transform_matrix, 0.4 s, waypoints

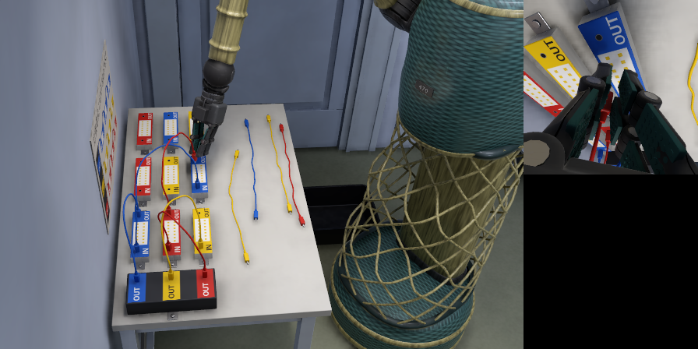R 705 -337 88, 40 17 -90, -39 92 0, 11. Camera 1385 810 1219, -46 -58 -68, -81 59 4
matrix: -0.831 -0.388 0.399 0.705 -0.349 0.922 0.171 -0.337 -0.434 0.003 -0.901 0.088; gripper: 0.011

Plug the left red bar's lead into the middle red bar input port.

matrix: -0.827 -0.387 0.408 0.818 -0.348 0.922 0.170 -0.383 -0.442 -0.001 -0.897 0.089; gripper: 0.000
